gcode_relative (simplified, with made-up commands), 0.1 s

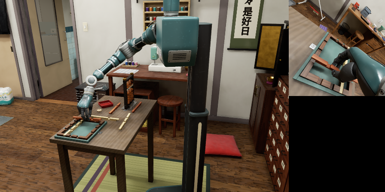R 513 -179 817, -2 1 -100, 40 92 0, 8, tips 15 35 124, 24 57 126, 6 58 125, -10 42 56, -22 42 51. Base. Camera 278 1146 1440, -8 -93 -35, -100 9 -2

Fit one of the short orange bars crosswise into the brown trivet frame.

G91 G1 X0.2 Y0.1 Z-1.7 A0.0 B0.0 C0.0 S0.0
